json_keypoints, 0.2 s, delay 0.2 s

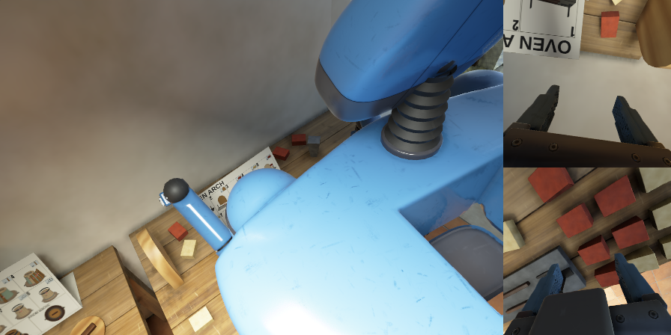R 512 -368 183, 0 0 -100, -17 -99 0, 78. L 601 403 328, 63 14 -77, -17 98 5, 78. Base. Camera -190 292 1194, 65 -16 -74, -41 -90 -16
{"right": {"points": [512.3, -368.5, 302.7, 520.6, -319.7, 182.9, 504.1, -416.3, 182.6]}, "left": {"points": [525.6, 386.4, 419.9, 592.6, 451.7, 330.2, 608.9, 355.2, 325.6]}, "base": [0.0, 0.0, 0.000]}

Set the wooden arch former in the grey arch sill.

{"right": {"points": [511.3, -372.6, 301.4, 519.2, -324.4, 181.4, 502.7, -421.0, 181.5]}, "left": {"points": [480.2, 488.8, 386.8, 544.9, 554.0, 295.4, 565.8, 458.3, 294.4]}}
